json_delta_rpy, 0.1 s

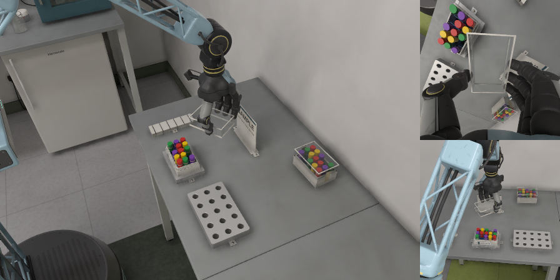R 744 -232 167, 3 1 -100, 89 45 3, 72, tips 0 -50 176, 30 45 178, 0 45 178, -30 45 178. Base. Camera 310 -1009 910, 34 65 -68, 86 -50 -5

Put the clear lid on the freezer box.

{"arm": {"position": {"x": -16.0, "y": 1.1, "z": -5.2}, "rotation": {"roll": 0.1, "pitch": 0.0, "yaw": -4.1}, "grip": 0.38}}
